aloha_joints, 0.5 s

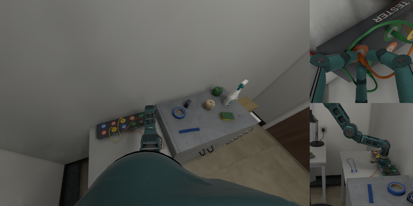R joints 11 28 51 -3 -82 -55, 573 -26 66, 42 42 -81, 57 57 59, 19, tips 0 -17 151, 16 9 151, -16 9 152. Torso joints 824. Base. Camera 103 -17 912, 59 -14 -79, -23 -97 0
[0.185, 0.494, 0.898, -0.058, -1.426, -0.963, 0.13, 0.000, -0.017, 0.151, 0.016, 0.009, 0.151, -0.016, 0.009, 0.152, 0.824, 0.000, 0.000, 0.000]

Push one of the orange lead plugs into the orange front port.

[0.194, 0.473, 0.991, -0.062, -1.499, -0.976, 0.11, 0.000, -0.013, 0.150, 0.013, 0.007, 0.148, -0.012, 0.007, 0.148, 0.825, 0.000, 0.000, 0.000]
